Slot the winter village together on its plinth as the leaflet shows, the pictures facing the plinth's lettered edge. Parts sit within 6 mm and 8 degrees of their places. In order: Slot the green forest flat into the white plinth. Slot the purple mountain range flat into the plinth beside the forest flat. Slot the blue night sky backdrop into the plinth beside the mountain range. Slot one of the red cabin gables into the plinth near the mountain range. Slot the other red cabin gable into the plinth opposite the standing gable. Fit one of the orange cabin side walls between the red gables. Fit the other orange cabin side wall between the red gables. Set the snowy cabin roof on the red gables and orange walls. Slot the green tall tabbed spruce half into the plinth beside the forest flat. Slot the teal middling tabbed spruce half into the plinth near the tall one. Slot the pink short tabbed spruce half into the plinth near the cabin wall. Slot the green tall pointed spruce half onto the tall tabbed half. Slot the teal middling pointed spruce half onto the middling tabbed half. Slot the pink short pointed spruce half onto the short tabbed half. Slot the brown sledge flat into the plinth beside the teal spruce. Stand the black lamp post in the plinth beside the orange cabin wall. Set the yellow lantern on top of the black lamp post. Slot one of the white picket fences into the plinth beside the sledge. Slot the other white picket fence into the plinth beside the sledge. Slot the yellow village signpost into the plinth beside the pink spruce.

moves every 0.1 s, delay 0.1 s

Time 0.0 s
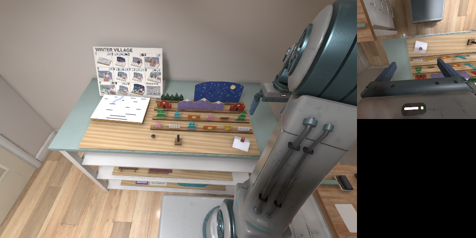C550 R585621358499600500400499504110e545524290

hold
B500500502
B500500507
B500500514
B500500522
B500500530
R499500500 B500500536
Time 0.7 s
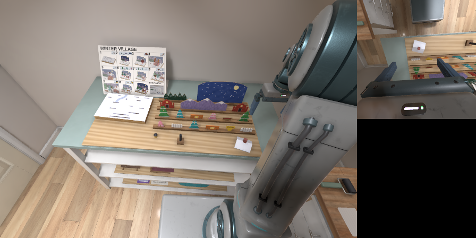C550 R585621358499600500400499504110e545524290

B500500542
B500500548
B500500554
B500500559
B500500564
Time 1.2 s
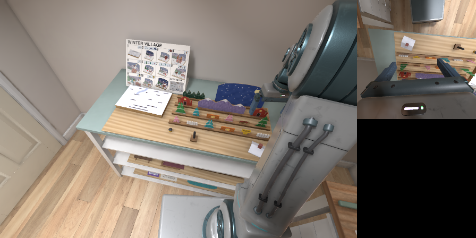C550 R585621358499600500400499504110e545524290

B500500569
R499500501 B500500574
B500500577
B500500581
B500500583
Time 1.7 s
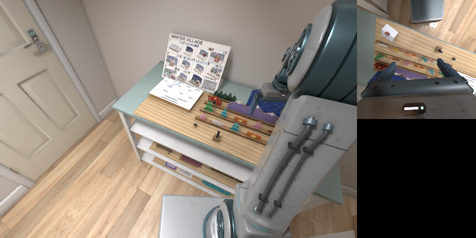C550 R585621358499600500400499504110e544524290

B500500585
B500500587
B500500588
B500500588
B500500588
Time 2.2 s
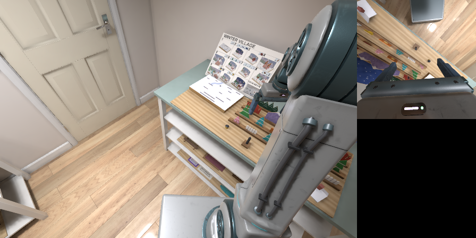C550 R585621358499600500400499504110e544524290

B500500587
B500500586
B500500583
B500500580
B500500577
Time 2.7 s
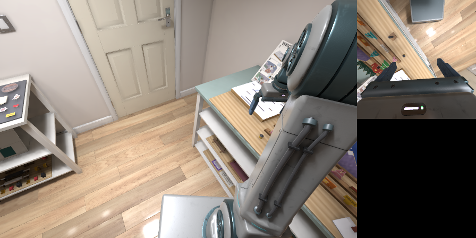C550 R585621358499600500400499504110e544524290

B500500574
B500500569
B500500564
B500500559
R501500499 B500500553
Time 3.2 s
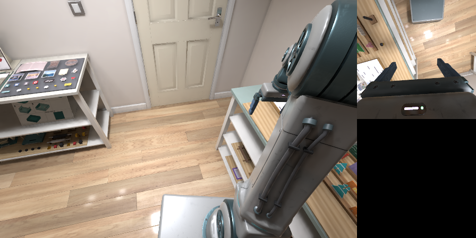C550 R585621358499600500400499504110e545524290

B500500547
B500500541
B500500535
B500500528
B500500520
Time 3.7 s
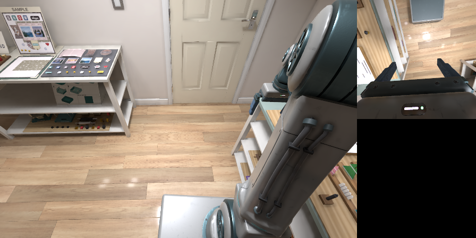C550 R585621358499600500400499504110e545524290

R501500500 B500500513
B500500506
B505500502
B516500500
B531500499
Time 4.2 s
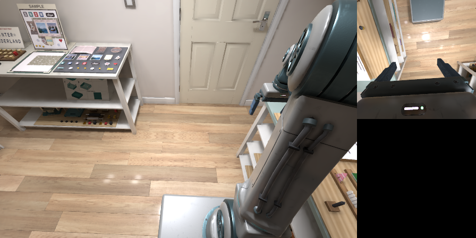C550 R585621358499600500400499504110e546524292

B544500499
B554500499
B560500500
B562500500
B560500500
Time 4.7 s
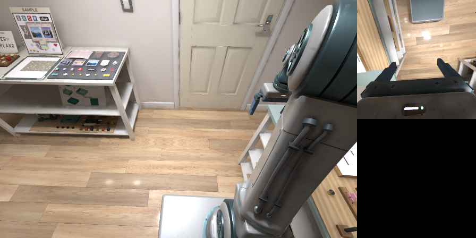C550 R585621358499600500400499504110e546524293

B554500500
B544500500
B532500500
B517500500
B505500498
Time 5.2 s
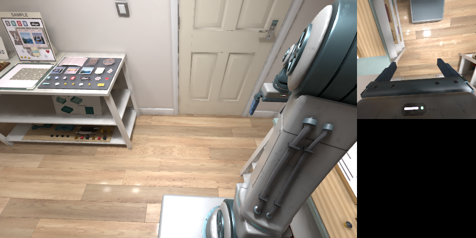C550 R585621358499600500400499504110e546524290

B500500494
B501500486
B502500478
R501500500 B503500470
B504500464
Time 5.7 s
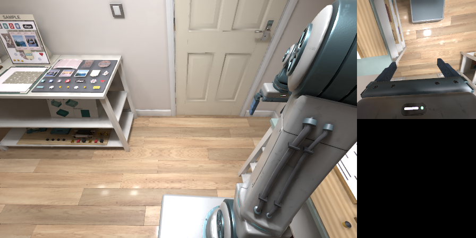C550 R585621358499600500400499504110e546524290

B506500457
B507500451
R501500500 B507500446
B507500440
B507500435
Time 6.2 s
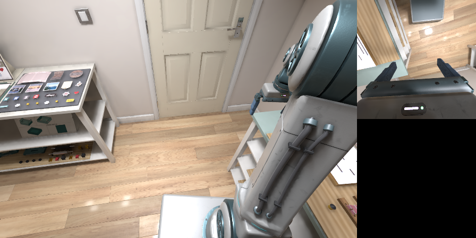C550 R585621358499600500400499504110e547524290

B508499429
B509499425
B510499422
B510499420
B510499416
